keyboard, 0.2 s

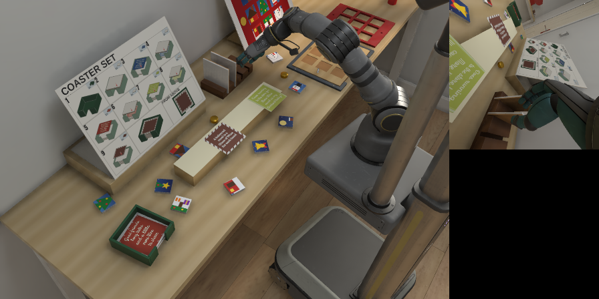R 74 959 1203, -32 89 33, -84 -10 -54, 25, tips 13 20 105, 18 58 105, 4 58 105. Base. Camera 1094, 0 76 65, 100 0 0

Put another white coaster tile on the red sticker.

> a14 r12 w8 i3 q7 j1
